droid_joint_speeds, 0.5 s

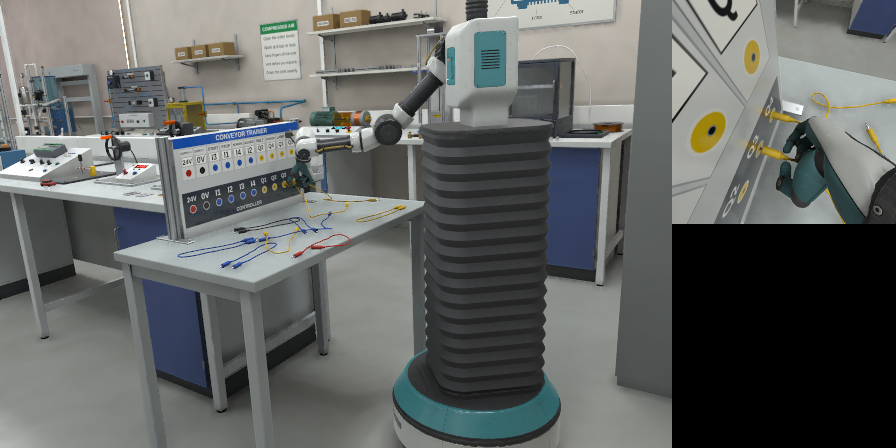R joints 36 13 49 -16 -75 142, 581 -451 863, 61 -4 -79, -59 -69 -42, 4, tips 13 34 105, 18 62 109, 7 45 64, -10 43 57, -22 42 52. Torso joints 432. Base. Camera 567 1719 1256, -7 -97 -25, -99 8 -6

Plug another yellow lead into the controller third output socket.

[0.00, 0.00, -0.01, 0.00, 0.01, 0.00, 1.00, 0.006, 0.007, 0.002, 0.002, -0.011, 0.000, -0.002, -0.002, 0.014, 0.000, -0.007, 0.015, 0.001, -0.006, 0.010, 0.000, -0.001, 0.000, -0.001]
